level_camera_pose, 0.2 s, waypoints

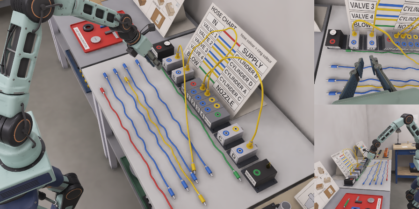R -4 1003 1082, 45 87 18, 65 -18 -74, 24. Base. Camera 1121, 0 76 65, 100 0 0
R499751520545587518565482426024 B500500500

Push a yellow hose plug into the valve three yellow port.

R503750510537593509572477434024
